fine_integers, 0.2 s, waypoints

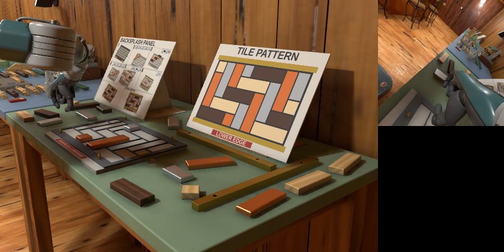R 447 69 918, -1 2 -100, -26 97 2, 28, tips 16 18 107, 16 77 108, 6 44 74, -10 40 66, -22 39 59. Base. Camera 197 -1197 1232, 47 83 -29, 87 -50 -2
44716,6931,91845,4124,-31054,-281,2767,1589,1762,10673,1622,7668,10778,633,4389,7384,-979,4019,6605,-2151,3888,5949,0,0,0

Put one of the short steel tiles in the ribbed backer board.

44106,12471,91735,4662,-30988,-338,2762,1613,1826,10673,1624,7678,10778,634,4390,7394,-981,4029,6583,-2131,3880,5949,-2,0,0
